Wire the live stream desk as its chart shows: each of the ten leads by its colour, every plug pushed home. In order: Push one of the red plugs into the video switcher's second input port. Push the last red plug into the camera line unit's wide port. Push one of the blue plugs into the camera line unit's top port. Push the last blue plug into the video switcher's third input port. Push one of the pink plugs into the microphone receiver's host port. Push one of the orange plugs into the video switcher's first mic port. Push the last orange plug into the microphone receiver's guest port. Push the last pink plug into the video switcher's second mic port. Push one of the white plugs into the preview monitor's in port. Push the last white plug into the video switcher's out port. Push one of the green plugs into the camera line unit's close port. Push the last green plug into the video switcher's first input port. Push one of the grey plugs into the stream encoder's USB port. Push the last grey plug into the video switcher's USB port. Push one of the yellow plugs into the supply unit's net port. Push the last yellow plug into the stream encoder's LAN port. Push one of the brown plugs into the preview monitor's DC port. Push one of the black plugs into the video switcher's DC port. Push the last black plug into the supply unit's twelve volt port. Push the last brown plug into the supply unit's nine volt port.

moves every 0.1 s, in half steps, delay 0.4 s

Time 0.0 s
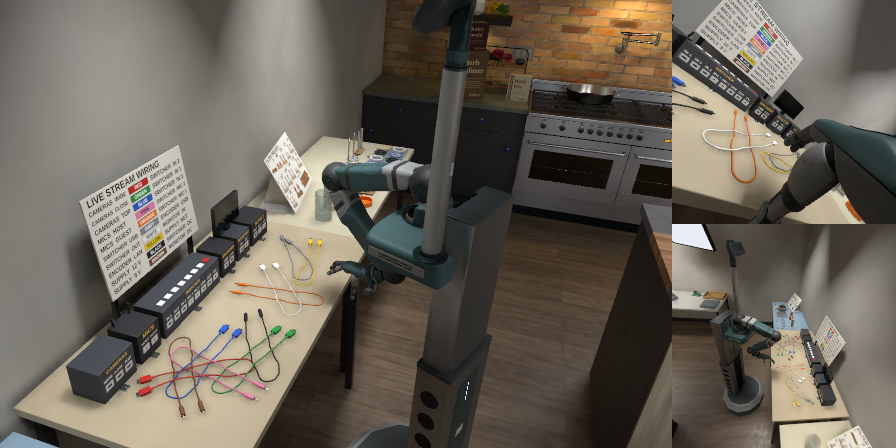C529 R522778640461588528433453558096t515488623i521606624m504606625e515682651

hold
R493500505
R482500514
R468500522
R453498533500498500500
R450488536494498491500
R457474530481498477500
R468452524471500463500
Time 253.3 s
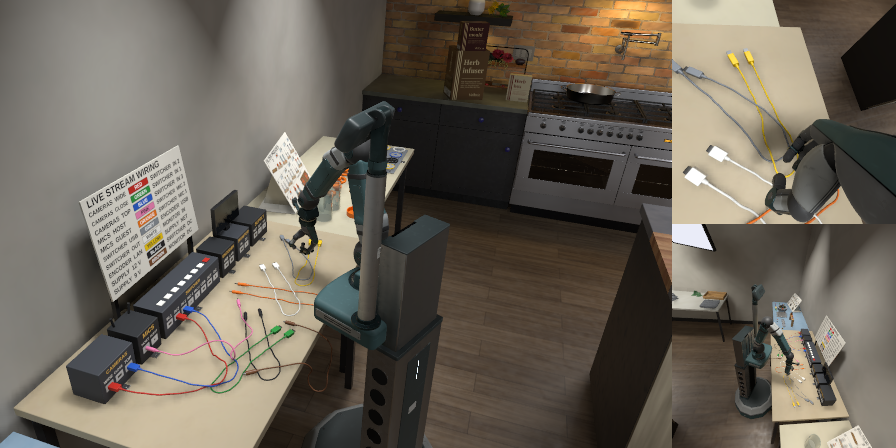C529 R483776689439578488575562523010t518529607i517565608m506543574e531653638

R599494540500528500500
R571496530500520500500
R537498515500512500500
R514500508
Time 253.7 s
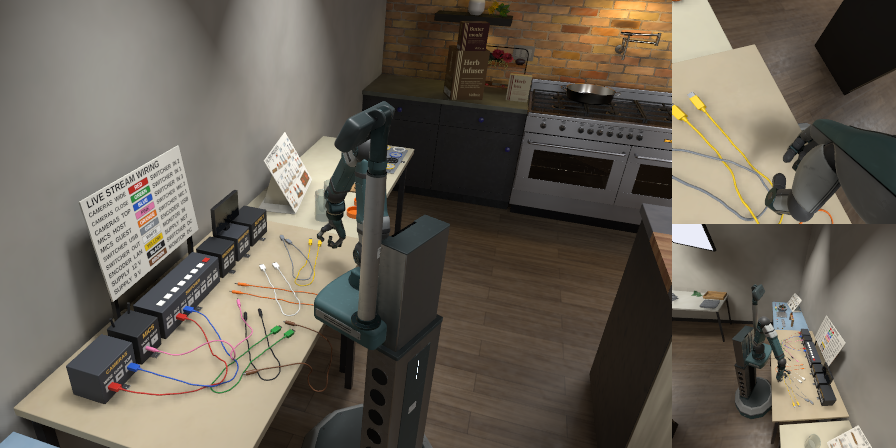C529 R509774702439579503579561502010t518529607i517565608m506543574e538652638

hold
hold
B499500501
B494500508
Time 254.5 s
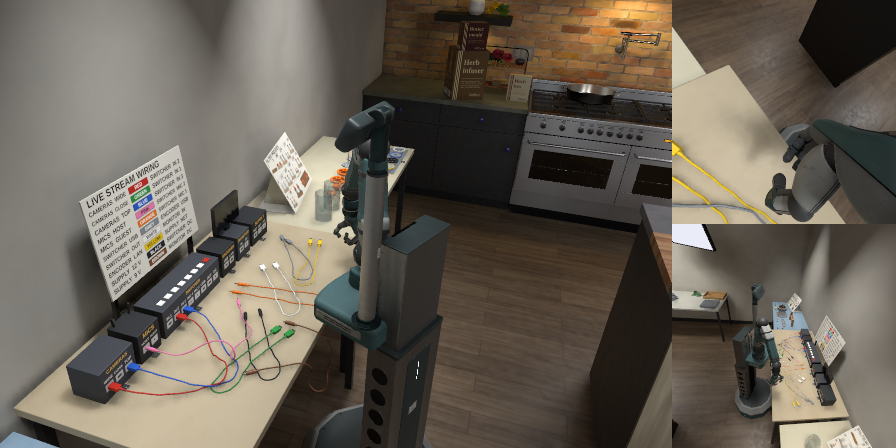C529 R521774707440579511579561492010t518529607i517565608m506543574e541652639

B443498560
B438497567
B437497571
R500500500 B437496571
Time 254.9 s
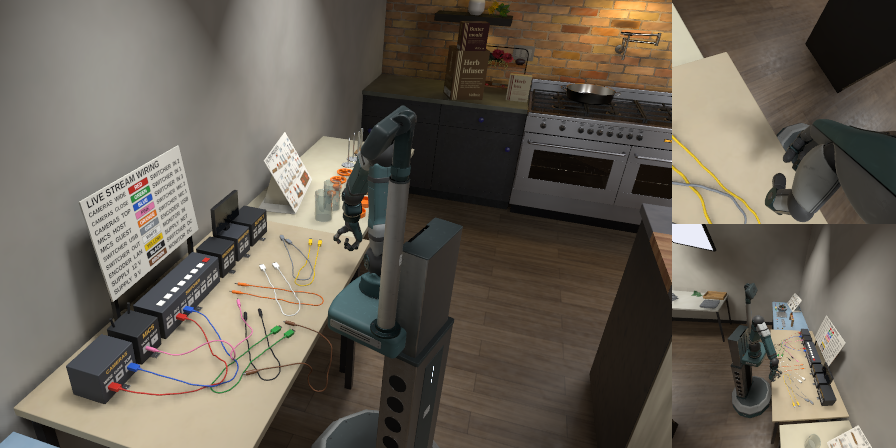C529 R522774693439579503579561501010t518529607i517565608m506543574e548652630

R498500500 B440497568
B446497561
B454498553
B464499541
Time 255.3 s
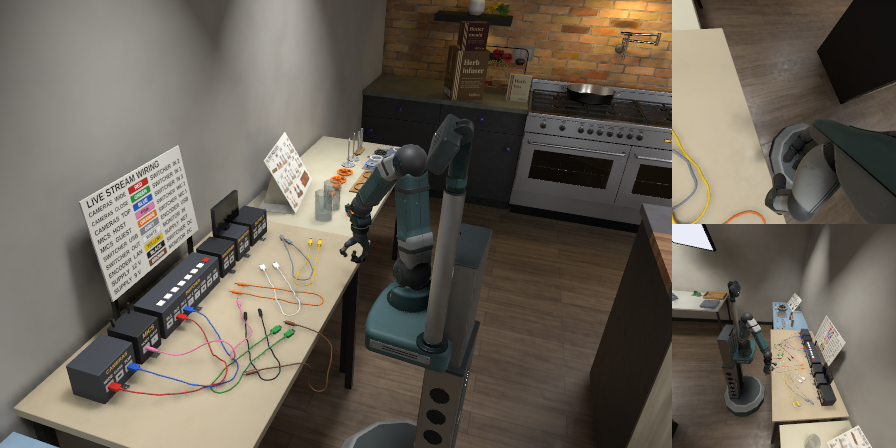C529 R528774670439579491577561518010t518529607i517565608m506543574e566652614

R498502502 B476499527
B489500514
R498500502 B498500509
B501500516
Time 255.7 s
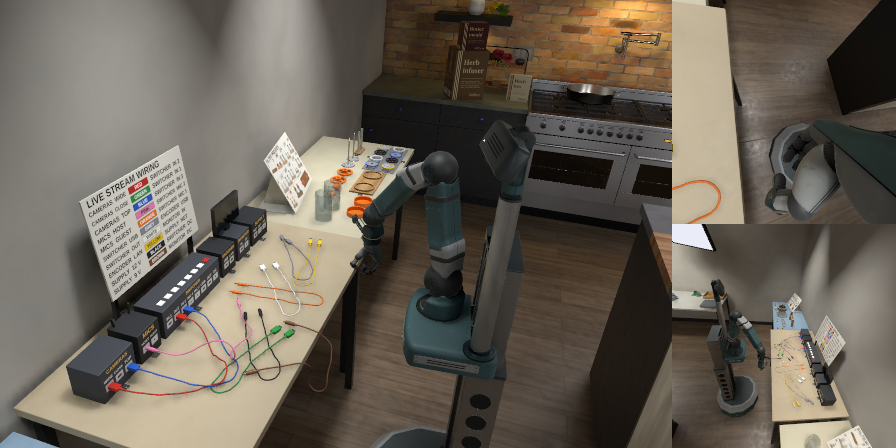C529 R537774651442579481573561531010t518529607i517565608m506543574e585652602

R500500500 B500500530
B500500543
B500500554
R498500498 B500500562
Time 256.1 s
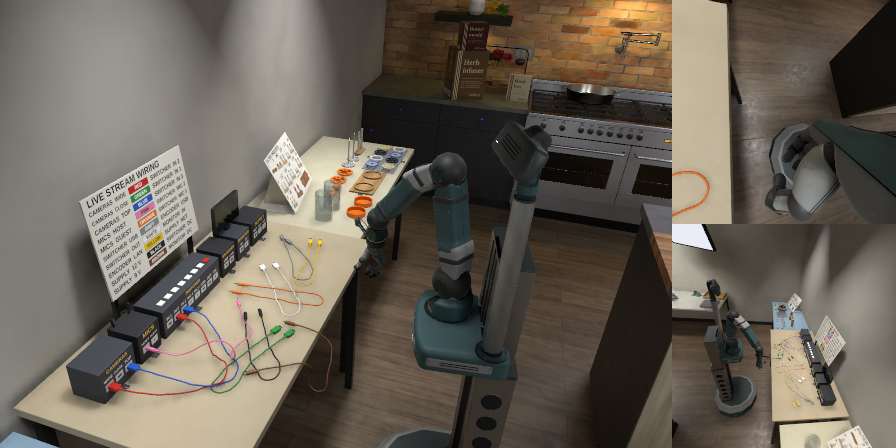C529 R539774647443579478572561534010t518529607i517565608m506543574e591652599

B500500568
B500500573
B500500576
B501500576
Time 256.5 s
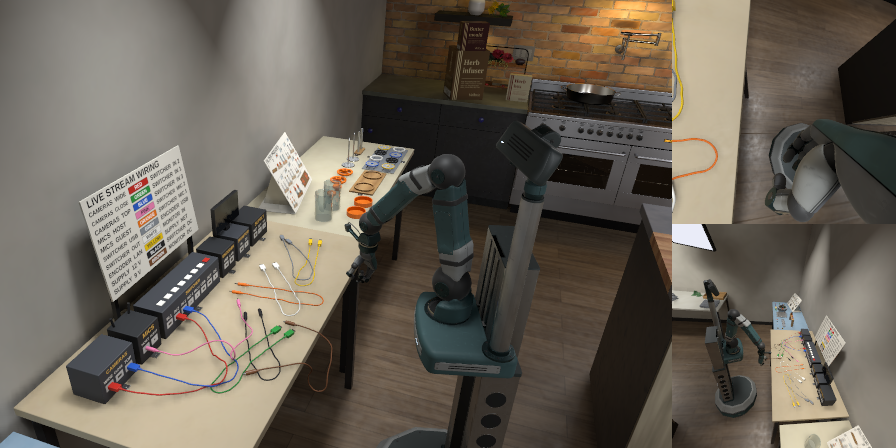C529 R531774636446579471566561543010t518529607i517565608m506543574e589652596

R500500500 B501500574
B500499569
B500499562
B500499553
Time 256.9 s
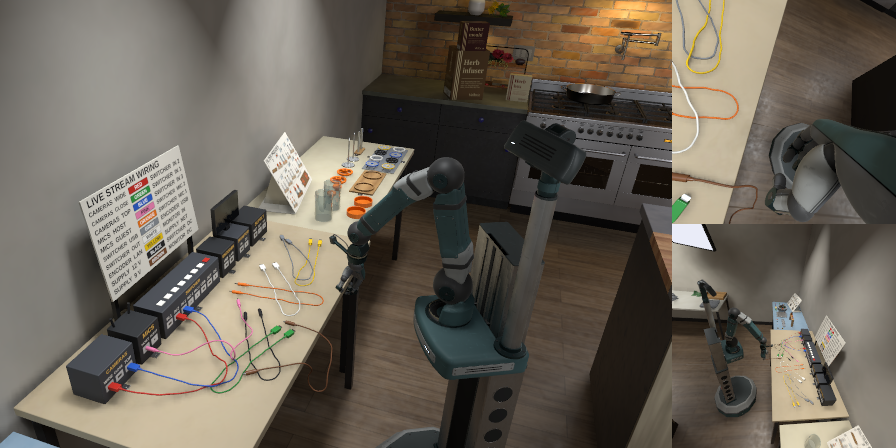C529 R522774616454579460555561557010t518529607i517565608m506543574e588652590

B500499543
B500499531
R500500502 B501499518
B502499506
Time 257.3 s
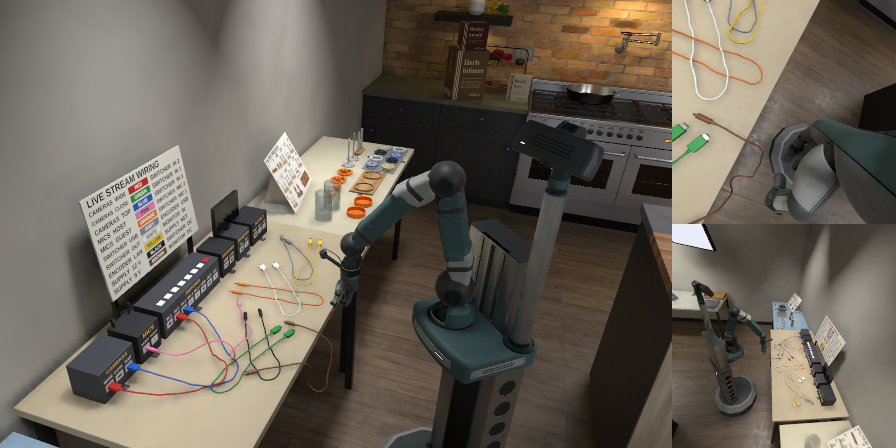C529 R517774596463579451543561567010t518529607i517565608m506543574e587652584

R498500502 B508499502
B517499503
B528500509
B537500515
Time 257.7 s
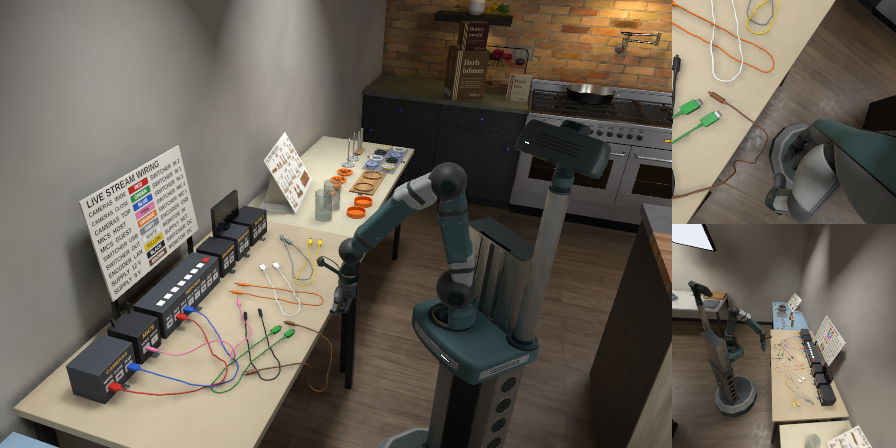C529 R517774588467579448537561570010t518529607i517565608m506543574e587652581

B546501516
B553501518
B559501519
B563501519
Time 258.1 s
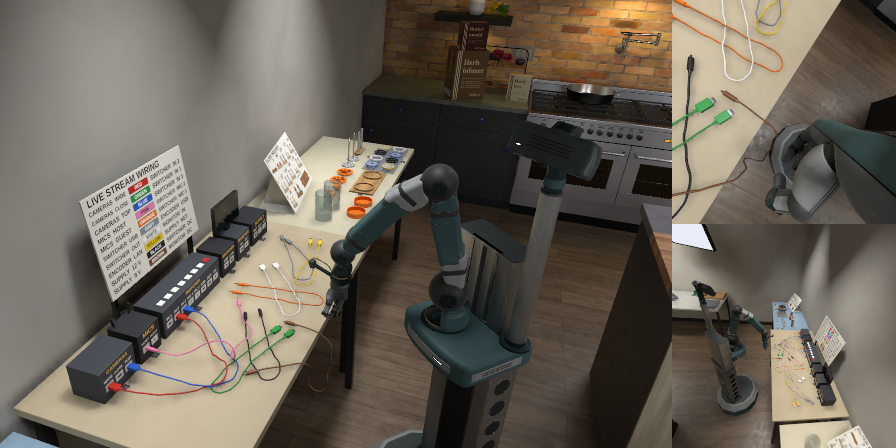C529 R509774584467579448537561570010t518529607i517565608m506543574e581652578

B567502520
R500500498 B568502520
B569502518
R500500500 B567502517
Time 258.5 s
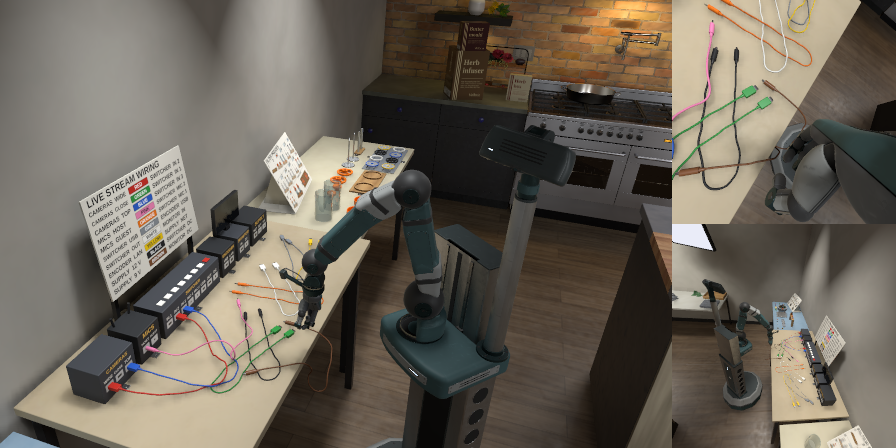C529 R488774569469579447534561571010t518529607i517565608m506543574e562652566

B563502516
B558502514
B552502511
B544501509
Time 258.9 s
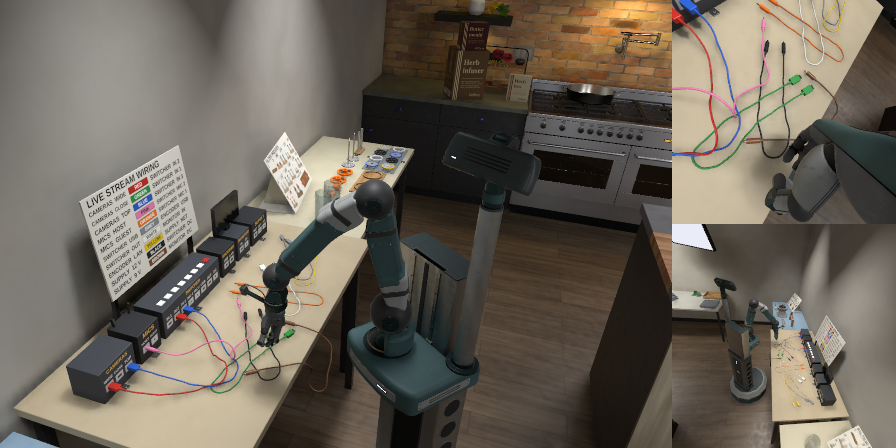C529 R463774548472579445530561573010t518529607i517565608m506543574e537652549

B536501506
B526501505
B516501502
hold
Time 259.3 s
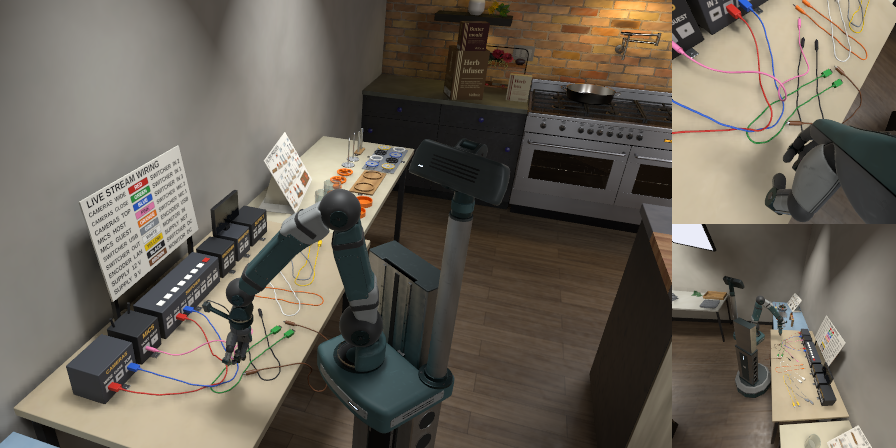C529 R443774530475579444527561574010t518529607i517565608m506543574e516652534

hold
hold
hold
R498500502t500499500i500501500 B500500500
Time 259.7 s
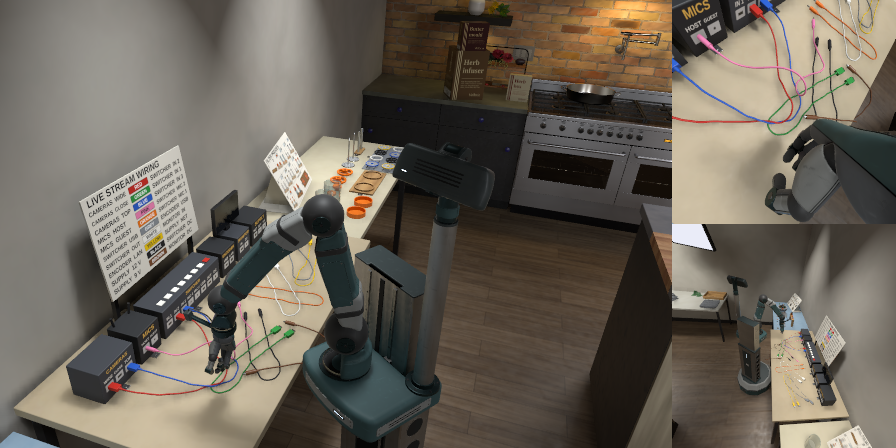C529 R435774522476579444526561575010t518529607i517565608m506543574e506652526

R503502526501504504500t500497500i500503500
R504504554502508510500
R506506586503514516500
R507508613506518519500
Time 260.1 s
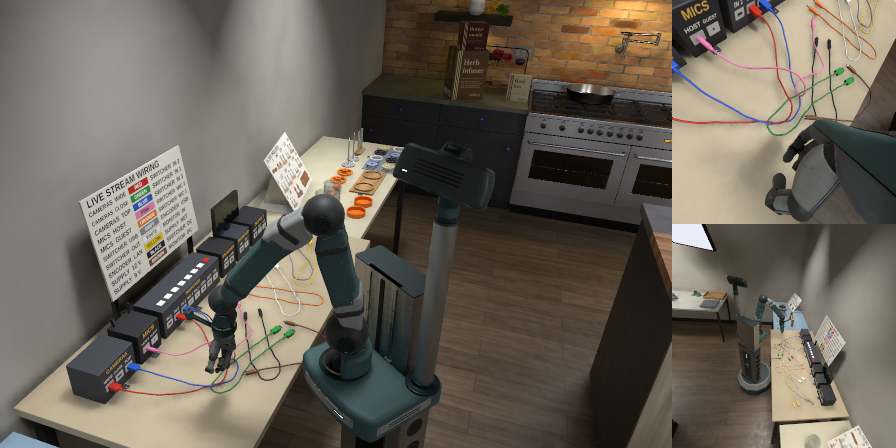C529 R435774523475579444526561575010t518529607i517565608m506543574e506652526

R508510629510518521500
R509510635512518520500
R511512636514518518500
R512512638517516517500
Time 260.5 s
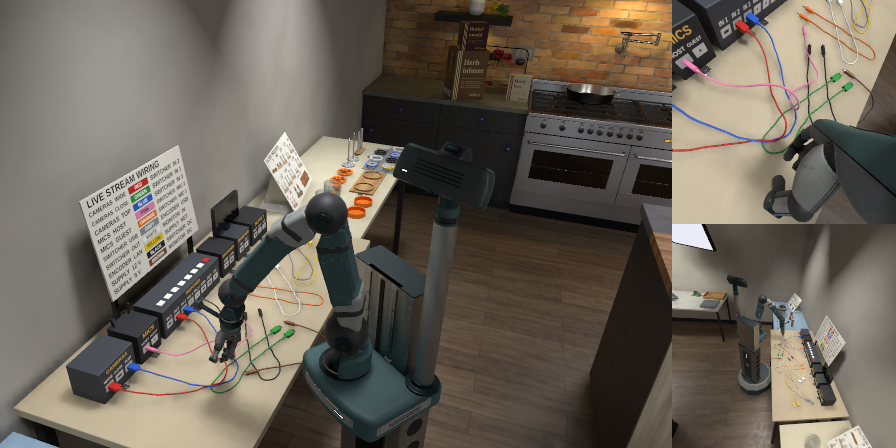C529 R436775537465578448527562574014t518526607i517568608m506543574e508651528

R510512641519512517500
R512514638521510514500
R512514638523508512500
R512514638524506510500
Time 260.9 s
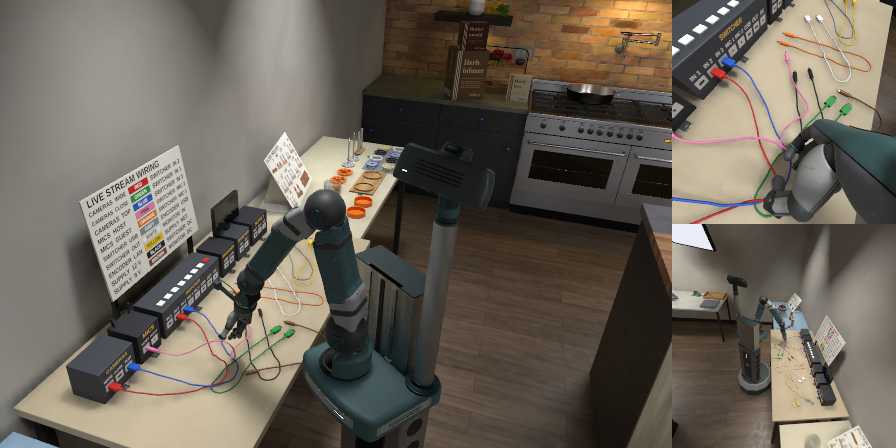C529 R436777564448576460528559576014t518526607i517568608m506543574e507652533

R512514638526504509500
R511514636528504507500
R513516634527502505500
R511516636527502505500
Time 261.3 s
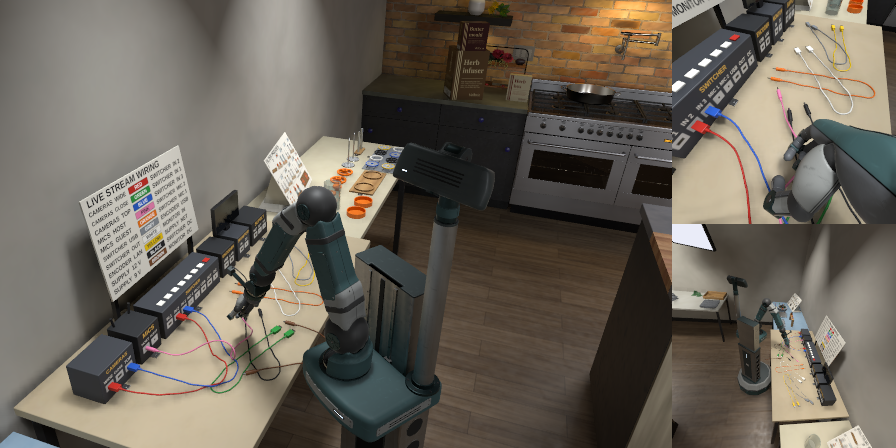C529 R437780592439575475528550582014t518526607i517568608m506543574e502655544

R511516634529500503500
R510514632529498501500
R510516632530498498500
R508518631530498498500
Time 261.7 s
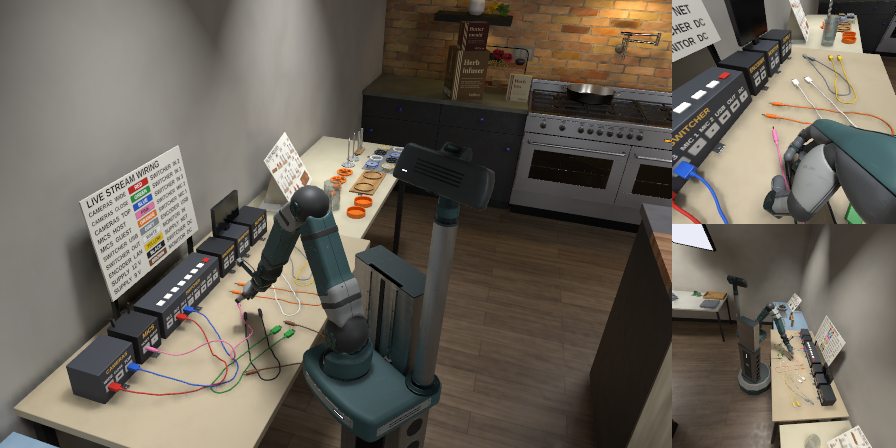C529 R438783621436576490527535590014t518526607i517568608m506543574e497661558

R509524622528498497500
R508526606524498498500
R507526572518498499500
R505524538510500498500
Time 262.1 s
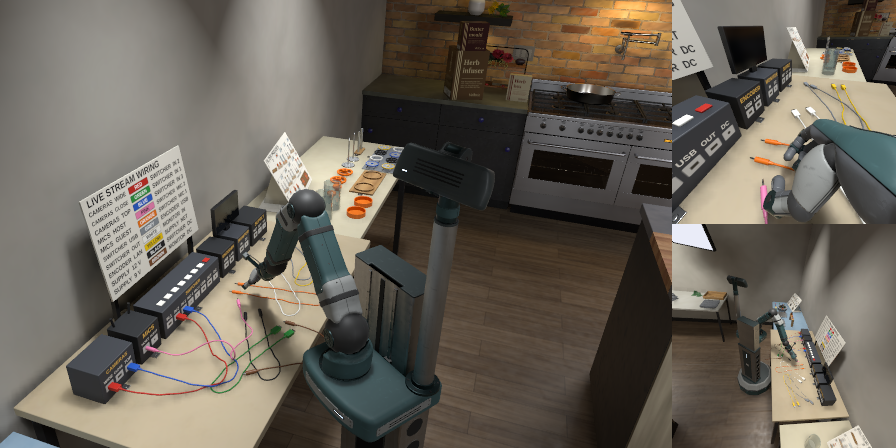C529 R439786649436577504525516595014t518526607i517568608m506543574e494670572

R505514513
R503506506
hold
R500500500
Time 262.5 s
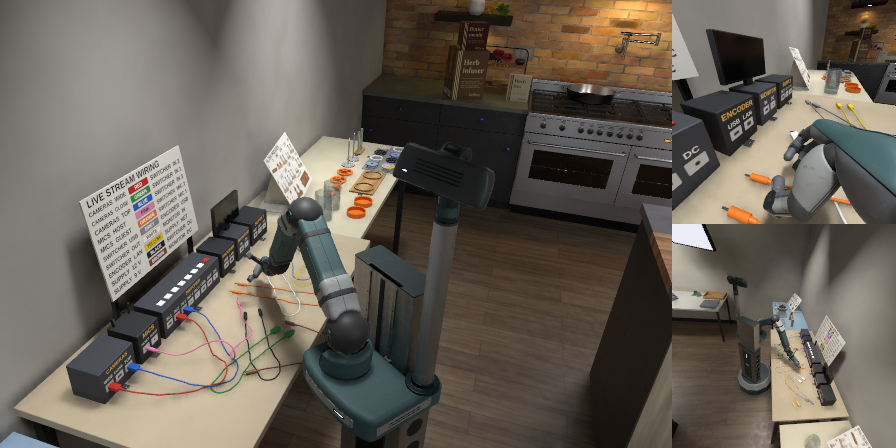C529 R440792668437577514524501597014t518526607i517568608m506543574e492682584

R496502501
R480516504500496500500
R463534509500494498500
R455548510500492498500
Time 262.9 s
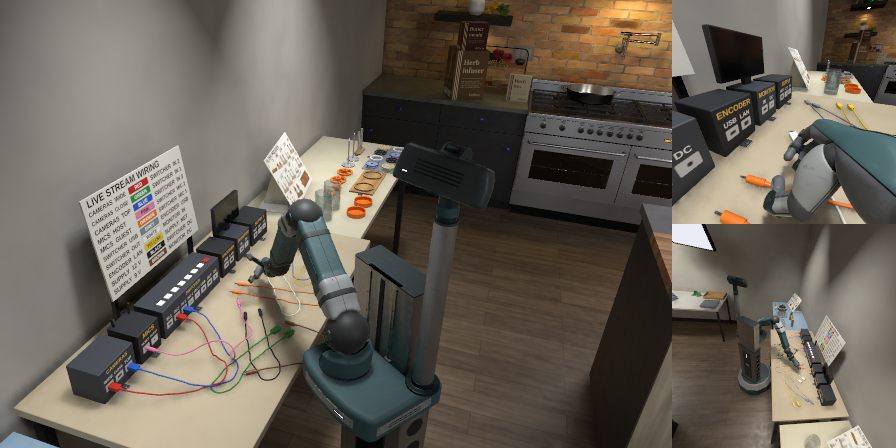C529 R440793670437577515524500597014t518526607i517568608m506543574e492684586

R457552510502492498500
R471540506
R488526502
R498512500
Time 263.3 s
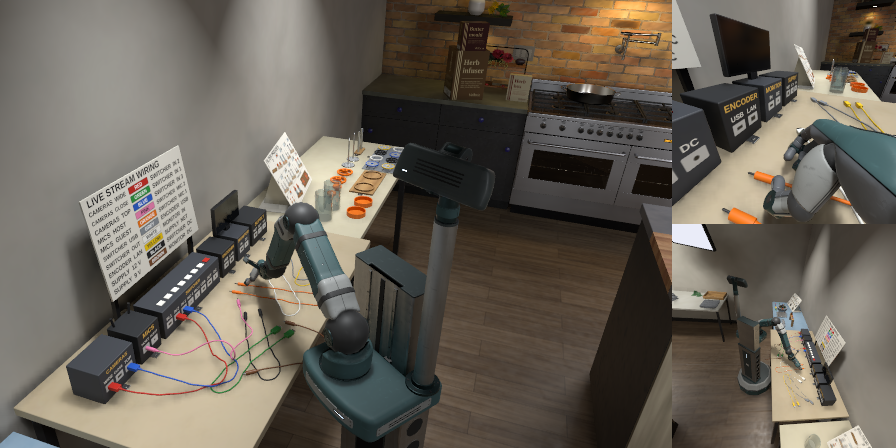C529 R435798671438577513521500598014t518526607i517568608m506543574e490688588

hold
hold
Rt500505500i500495500
hold
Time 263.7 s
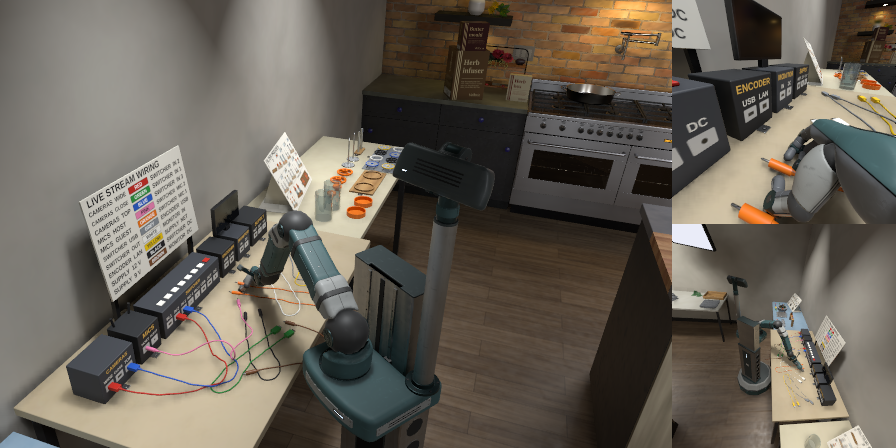C529 R430806672438577512518500598014t518526607i517568608m506543574e485696591

Ri500495500
Ri501495500
Rt500501500i501495500
Rt500501500i501495500
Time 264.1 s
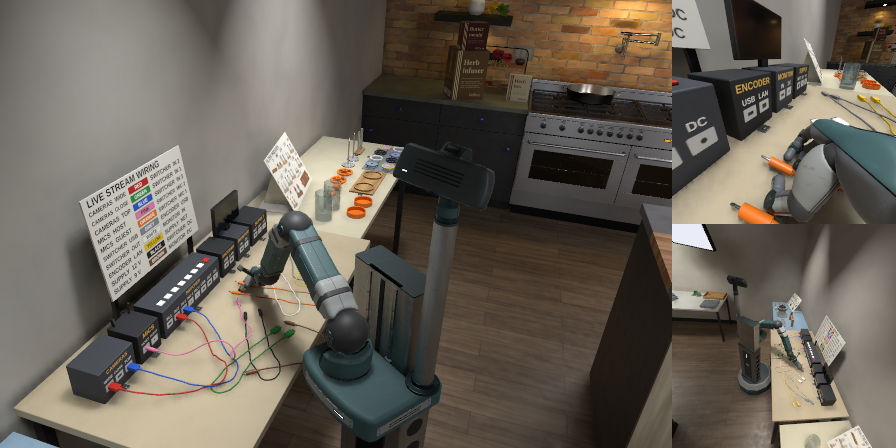C529 R430806672438577512518500598011t518528607i517566608m506543574e485697591

Rt500503500i501495500
Rt500504500i500495500
Ri500500499
Rt500501498i500497498
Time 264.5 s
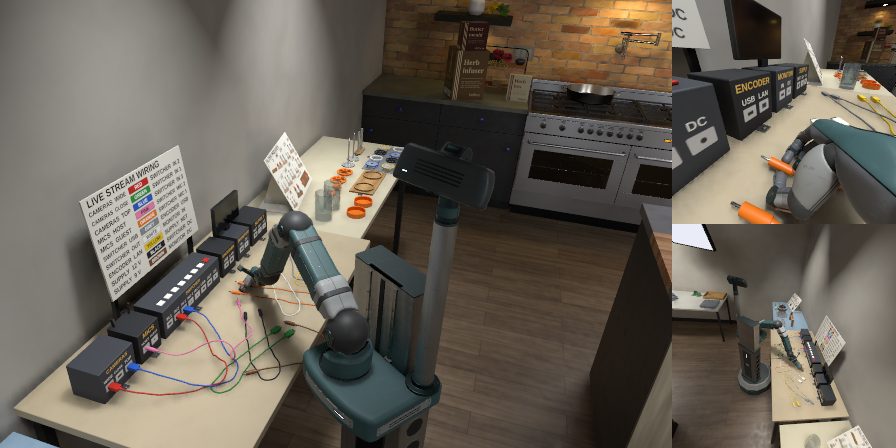C529 R430806672438577512518500598005t518531607i518560608m506543574e485697591

Rt501507495i502492495m500501498
Rt501512492i502487492m500500497
Ri502488493m500500497
R500498500500500500500t501510496i500491495m500500497
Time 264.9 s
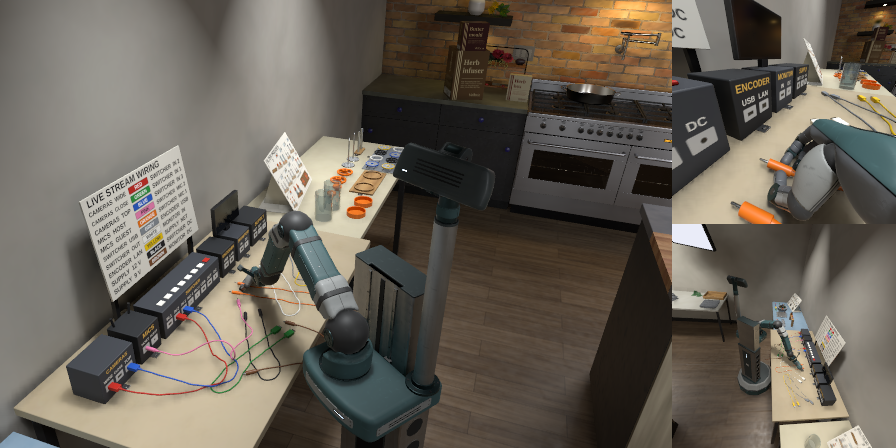C529 R430806672438577512518500598002t518534607i518558608m506543574e485696591

Rm500500497
Rt502508497i498492497m500500497
Rt502506497i500494497m500500497
Ri501494497m500500497
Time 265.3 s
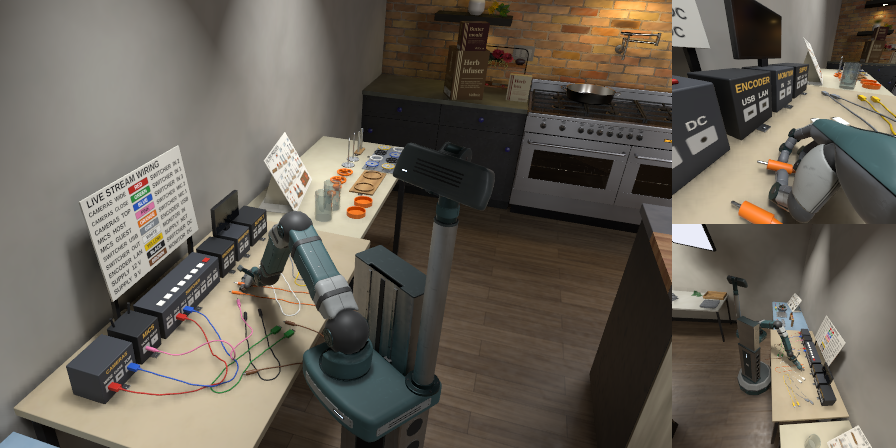C529 R430806672438577512518500598000t517535605i523555607m506543571e485697591

Rm500500497
R504490499m500500497
R508474499500502500500
R516452497
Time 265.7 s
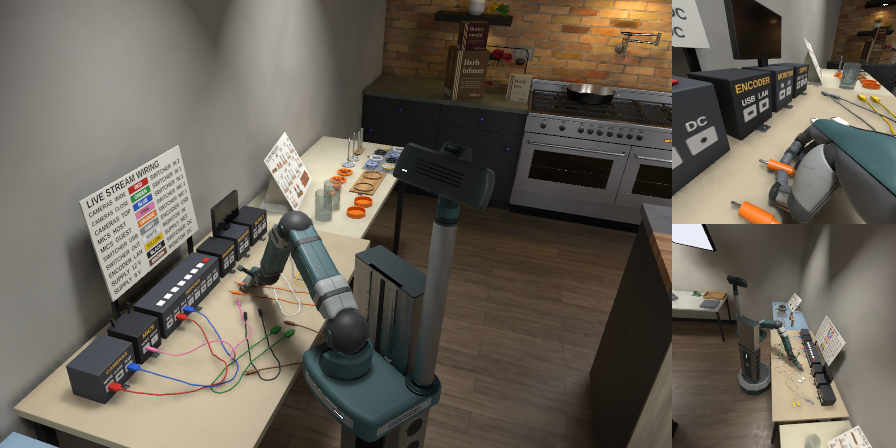C529 R430806672438578512518500598000t517534606i519556608m506544567e485696591

R524432496500504502500t501506497m500501499
R528408495501506504500
R528394495503506504500i501493496
R528384495503506504500t501508496i501491495
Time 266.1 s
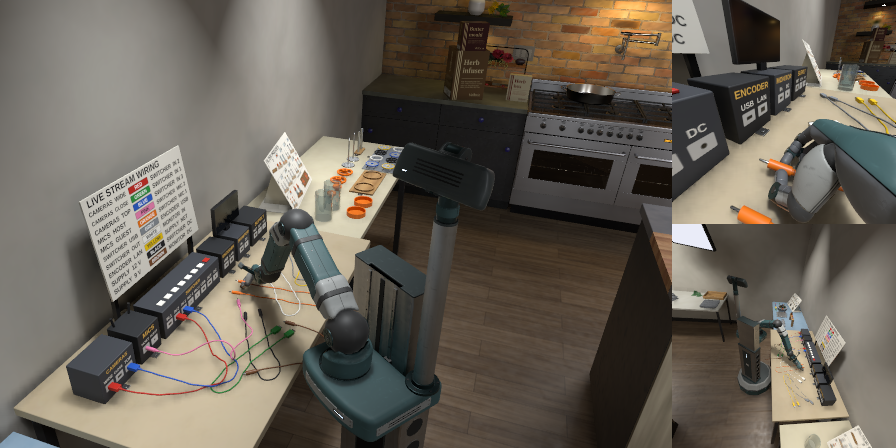C529 R431802672438577512519500598000t518534606i519556608m507544564e486694591

R528382497501506504500t502510495i502490494
R528378497501508506500t502511494i503489493
R528378495501508506500t502513493i503488492
R529378494503506506500t502514493i502486492
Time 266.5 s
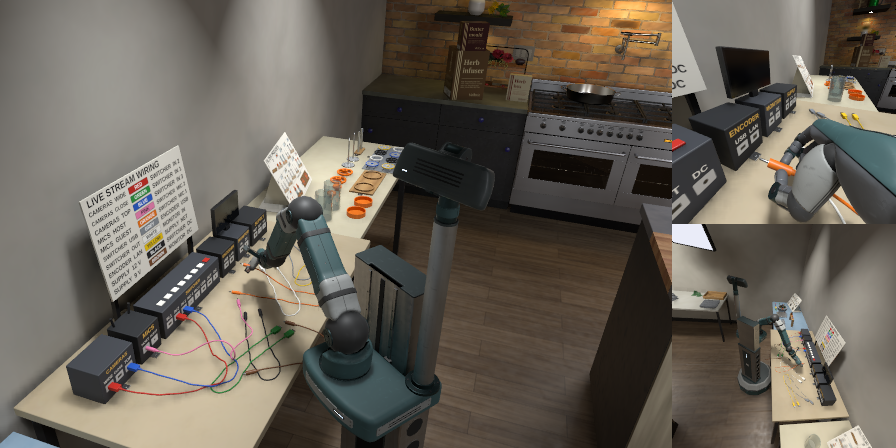C529 R437782671436576516523499597001t518534606i519556608m506545563e492681583

R529378494507506507500i503487492
R529382494510508510500
R529382494512508510500
R528380495512506510500t501510495i502490494m500501499
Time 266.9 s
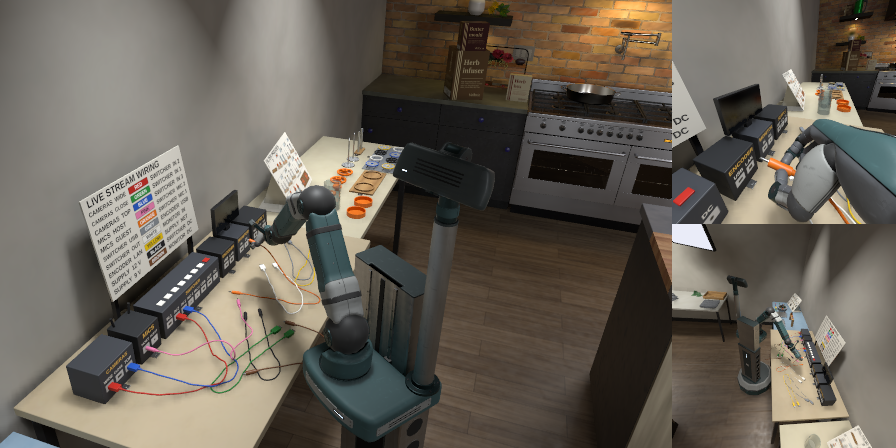C529 R443756670434572520528499596000t518535606i519555607m506545563e501667571

R526378495514506510500t501506497i501494496
R520380496514506512500t501505498i501494497
R512378498514504512500
R506378497512502510500
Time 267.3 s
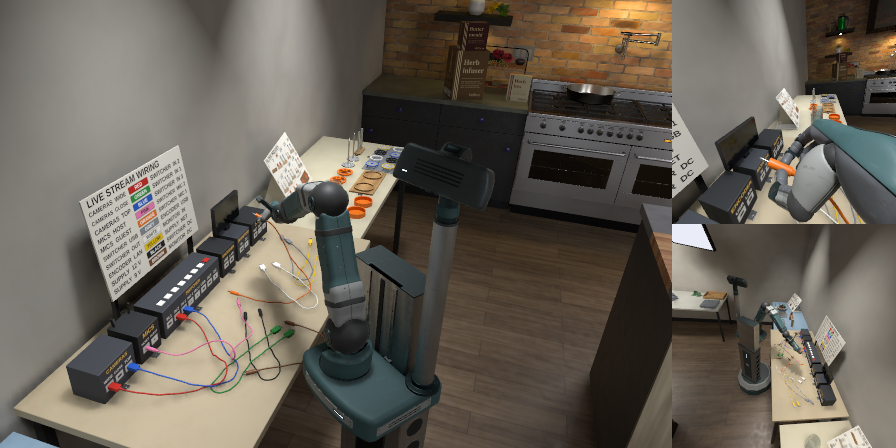C529 R449729669431566529534493594000t518535606i519555608m506545563e509657557

R502378498512502510500
R500376500510502510500t501507497i502493496
R500376500510502510500
R500376500510502508500
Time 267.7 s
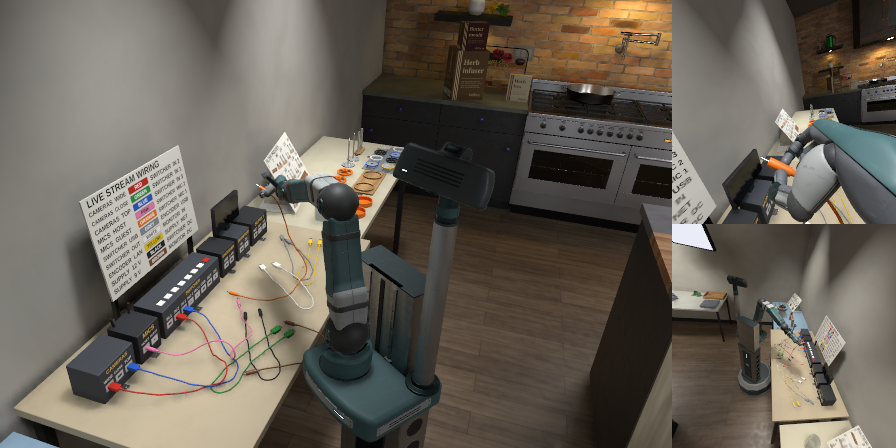C529 R453702669427556538538487592001t518534606i519556608m506546562e514653545

R500378498508502509500t501508496i501491495
R500378498510502510500t501506497i500492496
R500378500512502510500t501508496i500491495
R500378500512500510500t501510495i501490494
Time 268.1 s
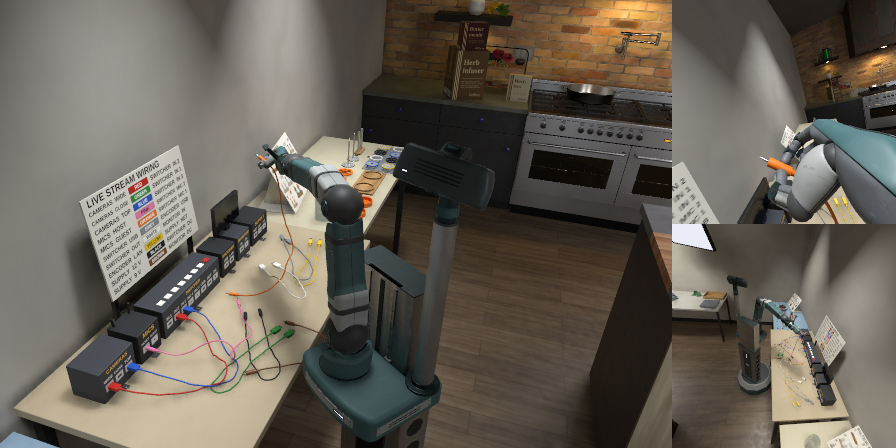C529 R453675669423548543540483590001t518534606i520556608m506546562e517651539

R502378500514500512500t501511494i502489493
R502378498514500512500t502513493i503488492
R502378498514500512500t502514493i502486491
R500378500514500512500
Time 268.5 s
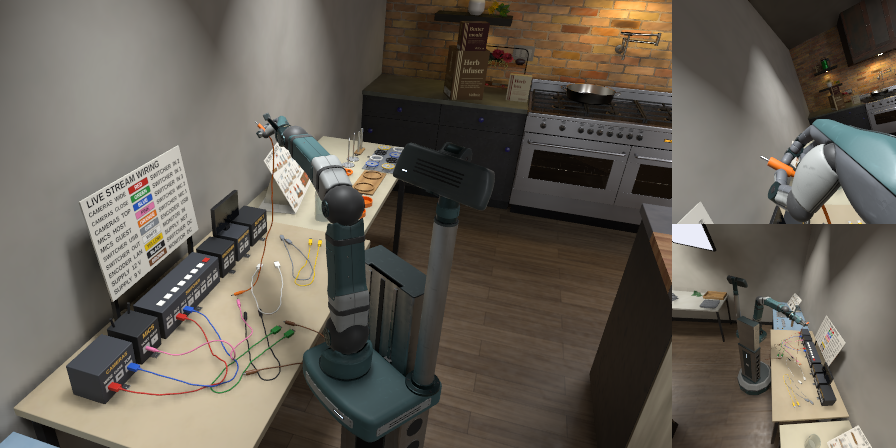C529 R453648669421539547542479588001t518534606i519555608m506546562e518651538

R500380498512500512500
R494388489510498510500i502487492
R487400476508496509500
R472432446501492508500
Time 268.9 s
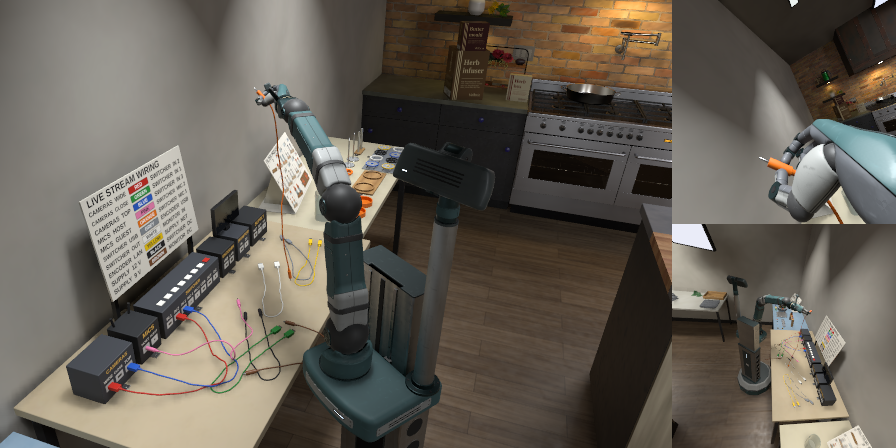C529 R453621668418528551544474586000t518535606i519555607m506546562e516652542

R458466418495486505500
R452484397490482500500t502512494i502488493
R451494389485482497500t502510495i502490494
R454500386483480495500t502511494i502489493
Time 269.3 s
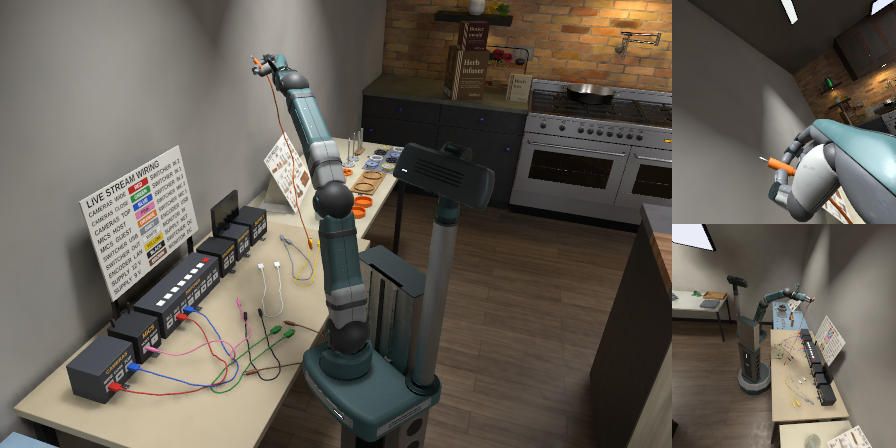C529 R451598665416519550544472585001t518535606i519555607m506546562e512655551

R458500384483480495500t502513494i502487492
R465498378482480493500t502514493
R471498377482478493500
R477500378482478491500
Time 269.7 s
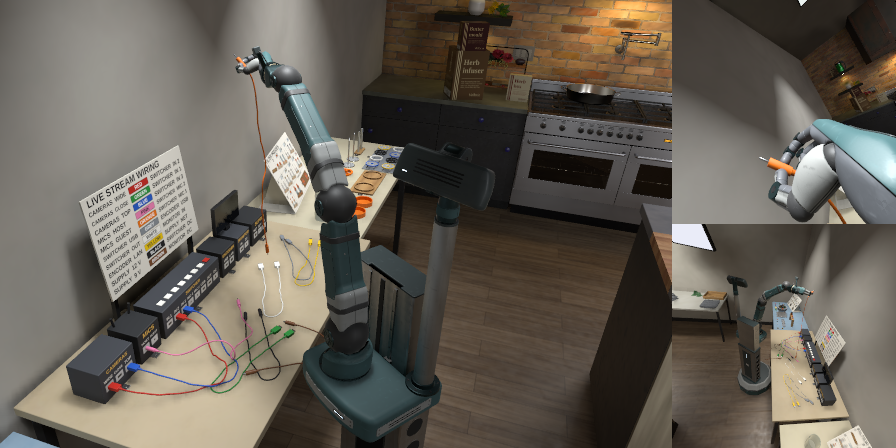C529 R441595643410523537533480592001t518535606i520555608m506546562e513652542

R485500375482478491500
R493498373484478491500
R499498374484478489500
R505500377484478489500
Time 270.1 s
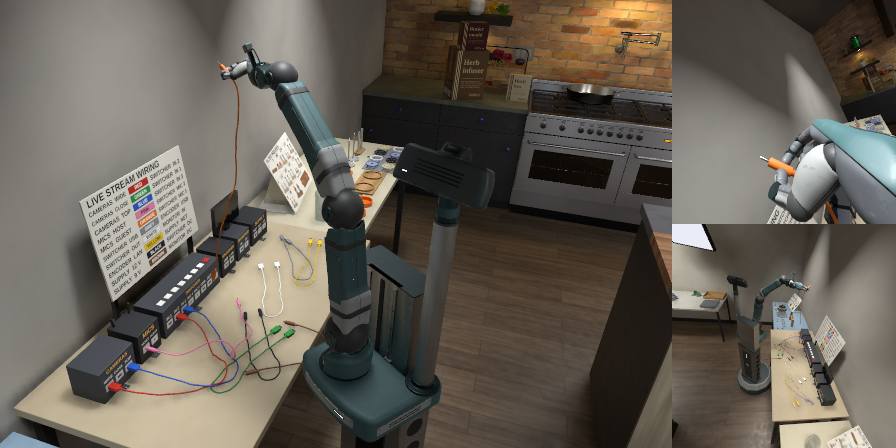C529 R435595617407530521519491598001t518535606i519555607m506546562e517651532

R512500382484478489500
R514500402488480488500
R511500429492486491500
R501502461495492495500
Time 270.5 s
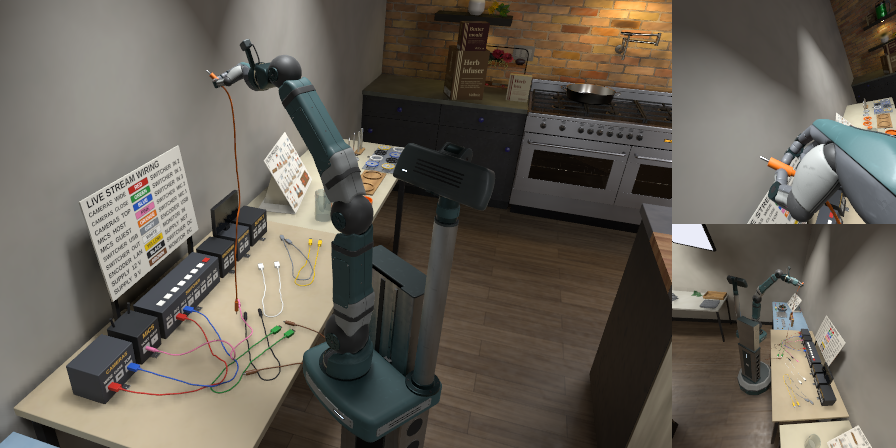C529 R434595590407537503503502600001t518535606i519555607m506546562e522650526

R497500484
Rt502512494i503488493
Rt502508496i502492495
Rt501505498i501494497
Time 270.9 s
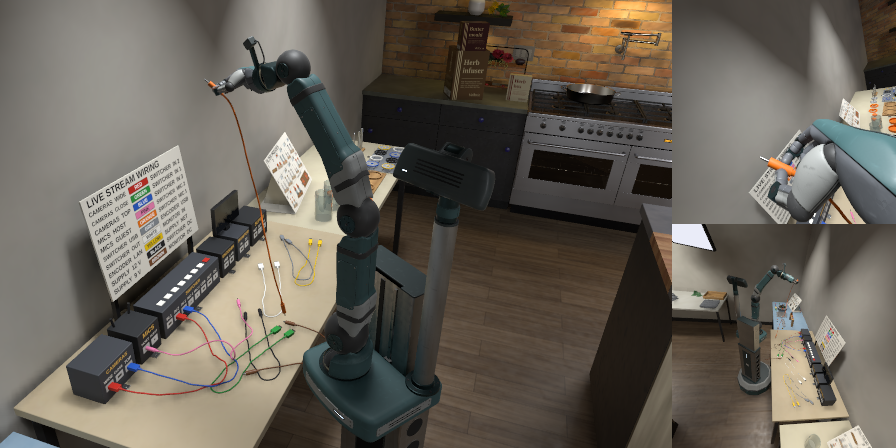C529 R438595572410543489492509599001t518535606i519555607m506546562e526650523

R500500498500500500500
hold
hold
hold
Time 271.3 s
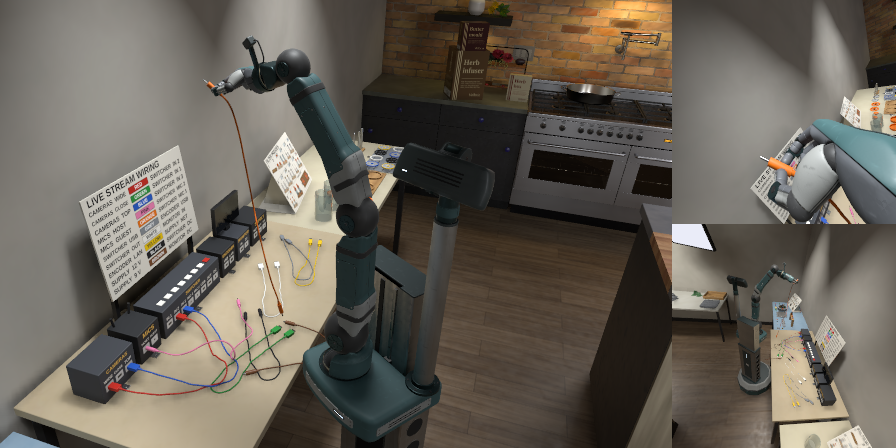C529 R437595571411543488492510599001t518535606i519555608m506546562e526650524

hold
hold
hold
hold
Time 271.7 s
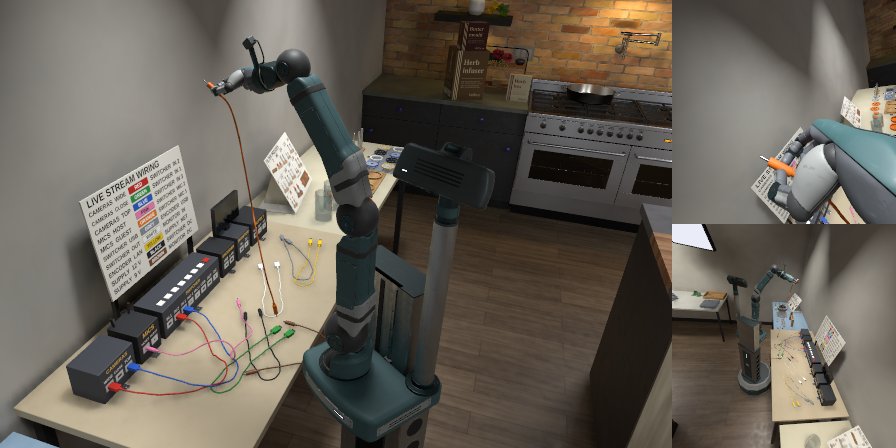C529 R437595570411543488491510599001t518534606i519556608m506546562e526650524

hold
hold
hold
hold
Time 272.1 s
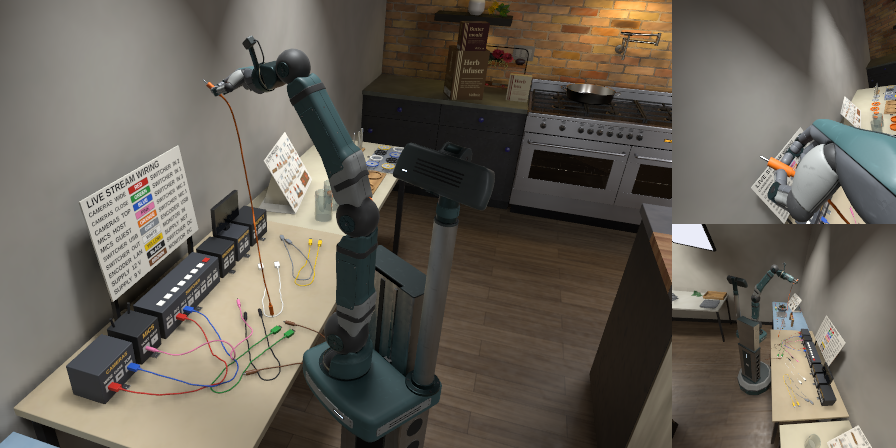C529 R437595570411543488491510599001t518534606i519556608m506546562e526650524

hold
hold
hold
hold
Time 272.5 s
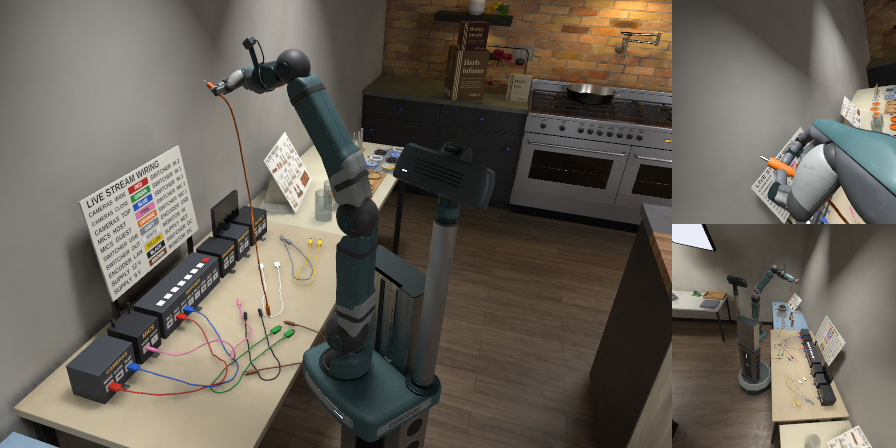C529 R437595570411543488491510599001t518534606i519556608m506546562e526650524

hold
hold
hold
hold
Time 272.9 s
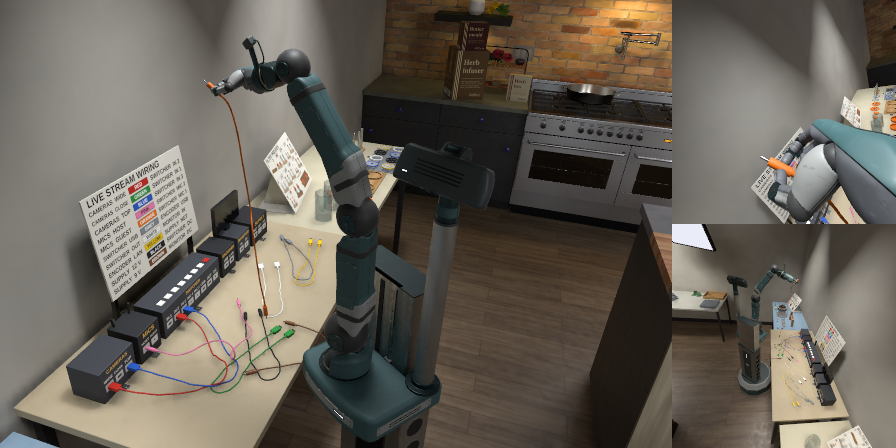C529 R437595570411543488491510599001t518534606i519556608m506546562e526650524

hold
hold
hold
hold
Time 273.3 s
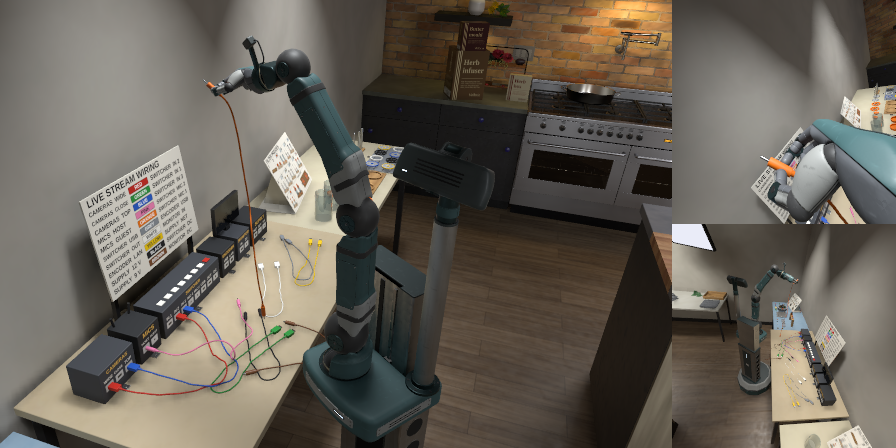C529 R437595570411543488491510599001t518534606i519556608m506546562e526650524

hold
hold
hold
hold
